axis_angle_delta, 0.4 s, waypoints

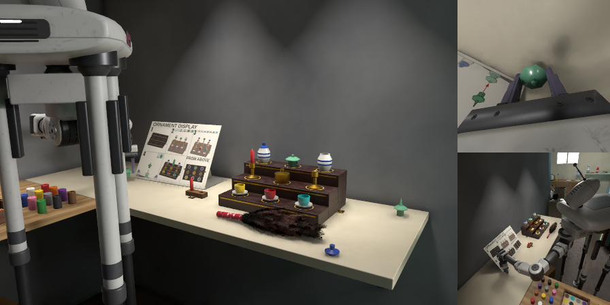R 768 -123 50, 0 0 -100, -6 100 0, 47. Base. Camera -1063 -284 485, 96 -18 -20, -18 -98 -2

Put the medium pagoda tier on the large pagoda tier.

position: 0.5 3.1 14.8; rotation: 0.91 0.08 -0.41 0.1; gripper: 3.7
base: 0.0 0.0 0.0
